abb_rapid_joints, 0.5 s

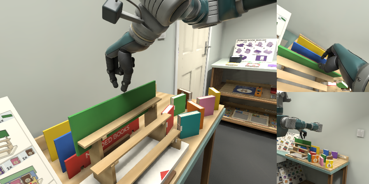R joints 82 18 -91 115 37 -100 99, 500 69 256, 14 -3 -99, 99 -10 14, 7, tips 15 31 124, 15 63 126, 6 44 70, -10 41 63, -21 40 56. Torso joints 788. Base. Camera 219 344 373, 59 -74 -34, -79 -61 -5
MoveAbsJ [81.6,17.6,-91.4,114.7,36.7,-99.7,99.0], vmax, fine, tool0;
g_MoveTo 7.1;
Set_thumb [15.2,31.3,124.3];
Set_index [15.4,62.8,125.8];
Set_middle [6.4,44.1,69.6];
Set_ring [-9.9,40.8,62.6];
Set_little [-21.4,39.8,55.8];
Set_torso [787.7];
Set_base [0.0,0.0,0.0];

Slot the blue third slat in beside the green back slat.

MoveAbsJ [77.6,16.7,-93.5,95.6,34.8,-82.8,91.1], vmax, fine, tool0;
g_MoveTo 7.4;
Set_thumb [15.2,30.3,124.3];
Set_index [15.2,62.7,125.7];
Set_middle [6.5,43.6,72.8];
Set_ring [-9.8,40.8,65.6];
Set_little [-21.0,39.1,59.0];
Set_base [0.0,-0.2,0.0];
